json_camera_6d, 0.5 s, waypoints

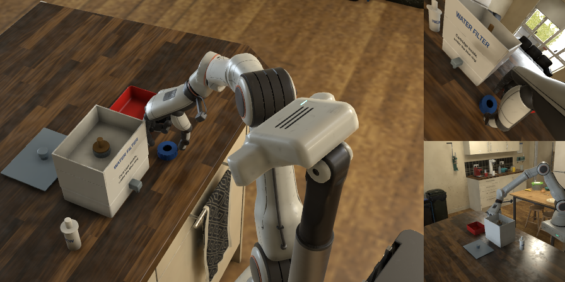R -127 5 1730, 0 70 71, -98 -12 12, 41, tips 21 24 176, 21 111 178, 9 62 105, -14 57 93, -31 56 84. Base. Camera 1279, 0 -70 -71
{"arm": {"position": [-0.127, 0.005, 1.730], "rotation": [-0.174, 0.701, -0.691, -0.985, -0.123, 0.123], "gripper": 0.041, "thumb": [0.021, 0.024, 0.176], "index": [0.021, 0.111, 0.178], "middle": [0.009, 0.062, 0.105], "ring": [-0.014, 0.057, 0.093], "little": [-0.031, 0.056, 0.084]}, "base": [0.000, 0.000, 0.000]}

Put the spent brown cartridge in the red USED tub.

{"arm": {"position": [-0.127, -0.010, 1.714], "rotation": [-0.174, 0.701, -0.692, -0.985, -0.122, 0.124], "gripper": 0.040, "thumb": [0.021, 0.024, 0.176], "index": [0.021, 0.110, 0.179], "middle": [0.009, 0.062, 0.105], "ring": [-0.015, 0.057, 0.094], "little": [-0.031, 0.056, 0.084]}, "base": [-0.001, 0.000, 0.000]}
